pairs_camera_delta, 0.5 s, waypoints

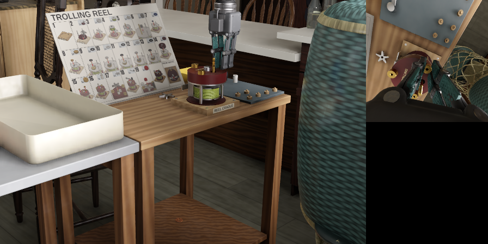R 118 -178 1571, -2 95 32, 77 22 -60, 16. Camera 473, 1 -95 -33

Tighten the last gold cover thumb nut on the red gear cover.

position x=+0 y=-1 z=+2 rotation rx=+0.0 ry=+47.6 rz=+15.5 grip=-8
